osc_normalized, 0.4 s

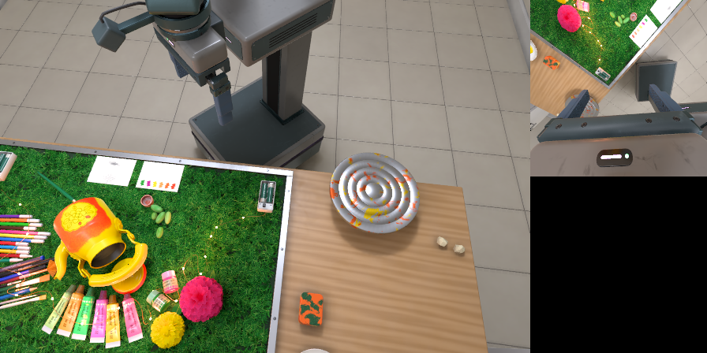R 380 414 333, 0 0 -100, 0 -100 0, 110. Camera 509 744 720, -27 -36 -89, -79 61 -1

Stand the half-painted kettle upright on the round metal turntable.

[0.080, 0.014, -0.063, -0.001, -0.044, 0.000, -0.75]
